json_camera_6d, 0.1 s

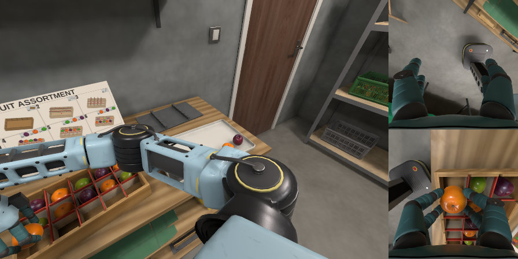R -414 256 402, 0 79 61, -65 -46 60, 31, tips 19 -23 130, 19 24 130, -19 26 131, -19 -26 131. L -416 390 -80, 0 79 61, 46 -54 70, 112, tips 19 66 131, 19 -66 131, -19 -66 131, -19 66 131. Base. Head -62 38. Camera 556, 0 -79 -61
{"right": {"position": [-0.414, 0.256, 0.402], "rotation": [-0.758, 0.401, -0.514, -0.652, -0.464, 0.600], "gripper": 0.031, "thumb": [0.019, -0.023, 0.130], "index": [0.019, 0.024, 0.130], "middle": [-0.019, 0.026, 0.131], "ring": [-0.019, -0.026, 0.131]}, "left": {"position": [-0.416, 0.390, -0.080], "rotation": [-0.886, -0.285, 0.366, 0.464, -0.543, 0.700], "gripper": 0.112, "thumb": [0.019, 0.066, 0.131], "index": [0.019, -0.066, 0.131], "middle": [-0.019, -0.066, 0.131], "ring": [-0.019, 0.066, 0.131]}, "base": [0.000, 0.000, 0.000], "head": [-1.089, 0.660]}

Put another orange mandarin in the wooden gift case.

{"right": {"position": [-0.418, 0.260, 0.403], "rotation": [-0.758, 0.395, -0.519, -0.652, -0.469, 0.596], "gripper": 0.016, "thumb": [0.019, -0.017, 0.128], "index": [0.019, 0.013, 0.127], "middle": [-0.019, 0.013, 0.127], "ring": [-0.019, -0.013, 0.127]}, "left": {"position": [-0.416, 0.389, -0.080], "rotation": [-0.886, -0.285, 0.366, 0.464, -0.543, 0.700], "gripper": 0.112, "thumb": [0.019, 0.066, 0.131], "index": [0.019, -0.066, 0.131], "middle": [-0.019, -0.066, 0.131], "ring": [-0.019, 0.066, 0.131]}, "base": [0.000, 0.000, 0.000], "head": [-1.086, 0.660]}
